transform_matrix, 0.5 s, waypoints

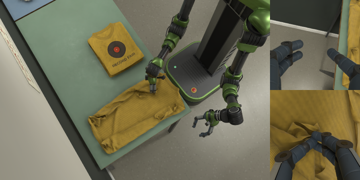R 578 56 833, 28 46 -84, 43 72 54, 0, tips 0 -4 145, 12 2 146, -12 2 147. L 550 443 1057, 68 6 -73, 9 -100 0, 44, tips 0 31 145, 12 -30 147, -12 -30 147. Base. Camera 987 468 2715, -16 -25 -96, -82 58 -1
right matrix: -0.857 0.430 0.283 0.578 0.515 0.721 0.464 0.056 -0.004 0.544 -0.839 0.833; gripper: 0.000; thumb: 0.000 -0.004 0.145; index: 0.012 0.002 0.146; middle: -0.012 0.002 0.147
left matrix: 0.728 0.090 0.679 0.550 0.063 -0.996 0.064 0.443 0.682 -0.003 -0.731 1.057; gripper: 0.044; thumb: 0.000 0.031 0.145; index: 0.012 -0.030 0.147; middle: -0.012 -0.030 0.147
base: 0.000 0.000 0.000

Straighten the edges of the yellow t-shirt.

right matrix: -0.857 0.426 0.290 0.580 0.515 0.712 0.477 0.065 -0.003 0.559 -0.829 0.850; thumb: 0.000 0.019 0.131; index: 0.012 -0.016 0.136; middle: -0.012 -0.017 0.136
left matrix: 0.728 0.090 0.679 0.550 0.063 -0.996 0.064 0.443 0.682 -0.004 -0.731 1.057
